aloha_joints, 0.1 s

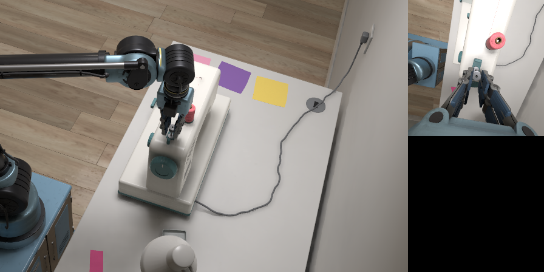R joints -22 -10 85 4 88 -69, 686 187 1092, 0 8 -100, 100 1 0, 19. Camera 917 -823 2343, -9 63 -77, 95 29 13
[-0.378, -0.172, 1.476, 0.068, 1.528, -1.204, 0.16]

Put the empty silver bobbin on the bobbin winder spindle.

[-0.383, -0.169, 1.480, 0.072, 1.528, -1.199, 0.00]
